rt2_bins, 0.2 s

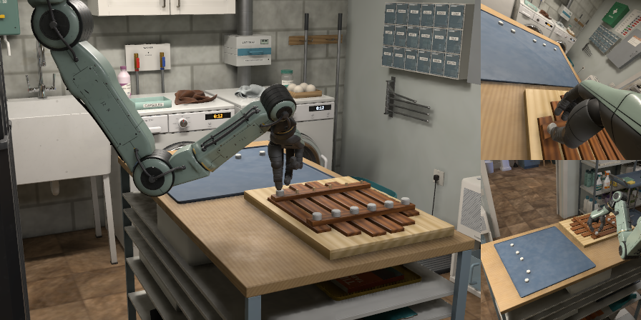R 602 -60 86, 0 0 -100, 58 81 0, 25, tips 20 34 149, 31 78 150, 8 78 150, -13 49 79. Base. Camera 27 -1492 568, 30 92 -27, 95 -31 0

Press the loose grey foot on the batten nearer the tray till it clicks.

0 135 136 125 128 128 128 200 128 128 128 128 128 128 128 128 128 128 128 129 128 128 128
